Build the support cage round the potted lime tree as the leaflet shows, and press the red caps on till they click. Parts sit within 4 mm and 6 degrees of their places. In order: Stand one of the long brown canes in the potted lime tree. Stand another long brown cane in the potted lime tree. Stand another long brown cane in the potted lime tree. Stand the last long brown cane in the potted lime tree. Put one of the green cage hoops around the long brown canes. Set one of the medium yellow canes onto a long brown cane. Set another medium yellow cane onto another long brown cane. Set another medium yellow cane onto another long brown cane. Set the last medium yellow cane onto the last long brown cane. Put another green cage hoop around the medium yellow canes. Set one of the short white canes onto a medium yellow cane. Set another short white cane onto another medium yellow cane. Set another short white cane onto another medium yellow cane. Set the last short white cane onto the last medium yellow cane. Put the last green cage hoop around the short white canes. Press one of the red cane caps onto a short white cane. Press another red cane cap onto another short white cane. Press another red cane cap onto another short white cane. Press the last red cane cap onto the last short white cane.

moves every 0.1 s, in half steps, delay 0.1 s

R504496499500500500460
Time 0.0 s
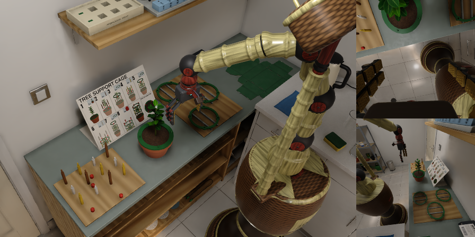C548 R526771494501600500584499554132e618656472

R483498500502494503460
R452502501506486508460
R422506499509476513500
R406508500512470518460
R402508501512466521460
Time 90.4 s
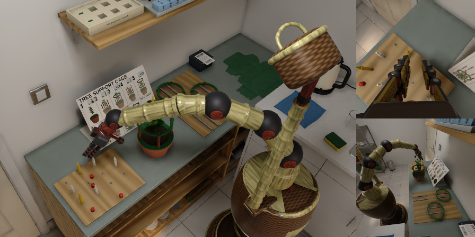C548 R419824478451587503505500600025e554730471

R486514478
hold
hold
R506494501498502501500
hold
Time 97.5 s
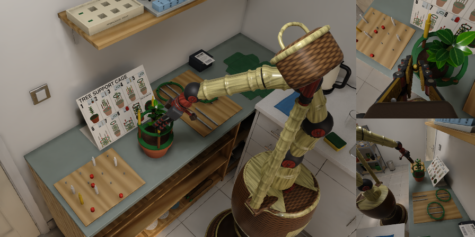C548 R499793499452587513525500597012e626689470

R502508499
R502508499
R502508499
R504508499
R504508499
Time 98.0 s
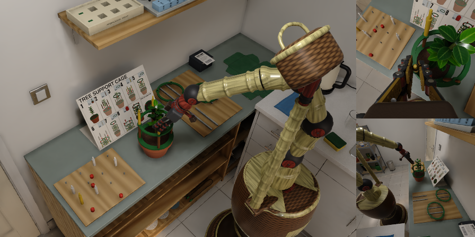C548 R499796499452587513525500597012e625690470

R504504499
hold
hold
R503500501500500500513
hold
hold
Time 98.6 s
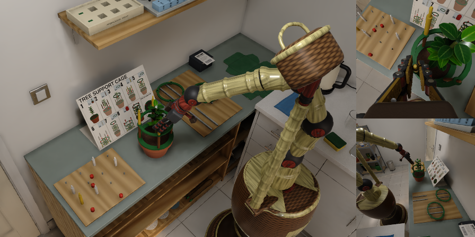C548 R499797499452587513525500597012e625690470

hold
hold
hold
hold
hold
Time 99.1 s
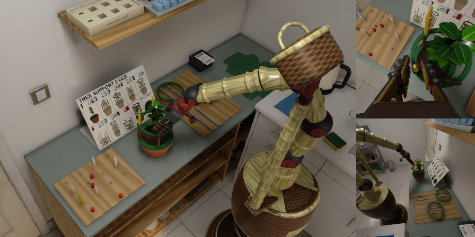C548 R499797499452587513525500597025e624690470

hold
R523484494500500500507
R542474487
R548472475
R539484464500496500500
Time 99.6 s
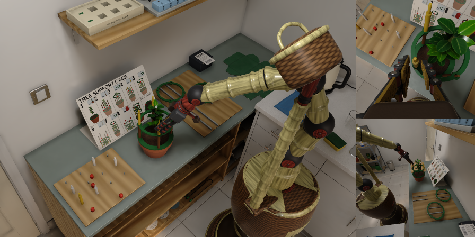C548 R504795497452587513525500597026e629689469

R517500450500492500500
R495512438500490500500
R469522432499490498500
R448528429500488500500
R428532433500488500500
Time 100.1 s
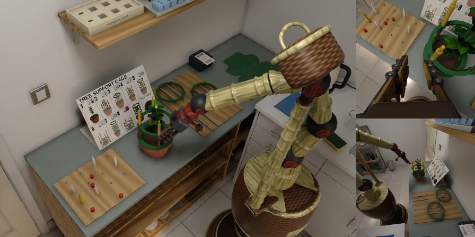C548 R503797483451587510519499598032e632689467

R420534435498488501500
R417532440498488501500
R416532443498488501500
R414530444499490503500
R413530445499490503500
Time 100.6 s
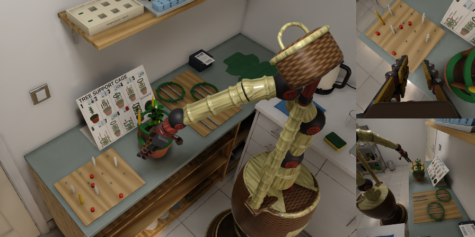C548 R482806468451587505509499600032e610694466

R413532445499490503500
R411532446499488503500
R411532446498488504500
R411530446498490504500
R412530448499490503500
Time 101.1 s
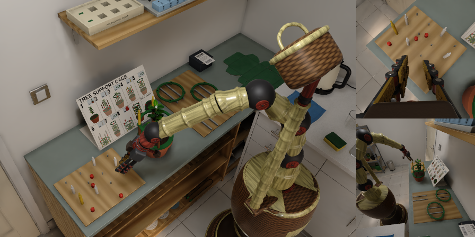C548 R459816455451587500500499600032e588703462

R411528446499490503500
R414530447498490501500
R416528450499490503500
R423526458499492503500
R431522462
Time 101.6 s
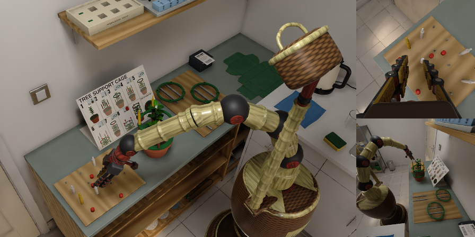C548 R436825442451587497492499600032e568718457

R444516470498496504500
R454510475
R477504487
R494498494
hold
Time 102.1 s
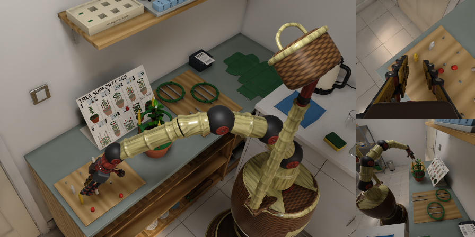C548 R425830436451587495490500599032e557729454

hold
hold
hold
R500496500
R500496500
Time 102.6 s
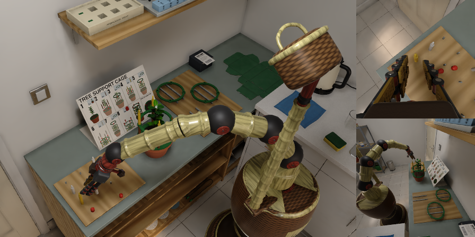C548 R425829436450586495489500599032e557729454

hold
hold
hold
R489518498
R473542496
R465564495
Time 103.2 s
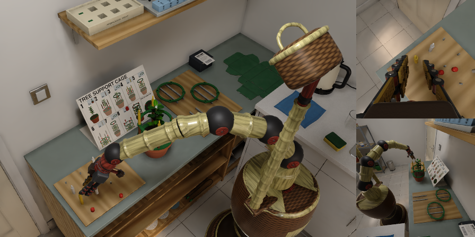C548 R423831436450586495489500599032e556730454

R466564496500500500500
R476556497
R487544499
R493534497
R497526499
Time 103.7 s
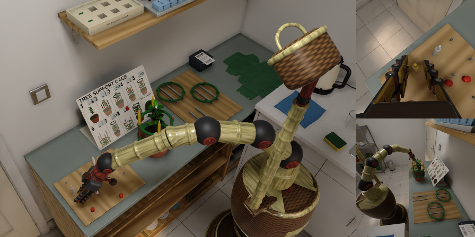C548 R416847435451587495489500599032e547743453

R497514499
R500502500
hold
hold
hold
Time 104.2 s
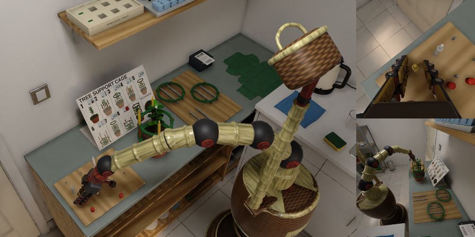C548 R415850435450587495489500599032e545746453

hold
R504496499
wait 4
R503496501500500500468
hold
hold
R504494499
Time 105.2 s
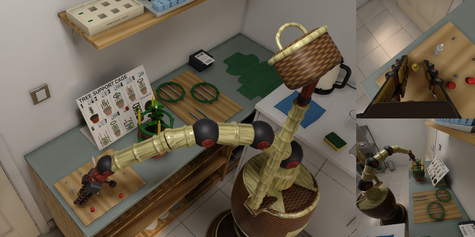C548 R415850435450587495489500599032e546746453

hold
hold
hold
hold
hold
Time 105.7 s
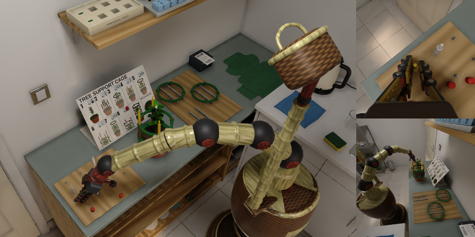C548 R415850435450587495489500599012e546746453

hold
hold
hold
R503474498
R504450499
R513430506
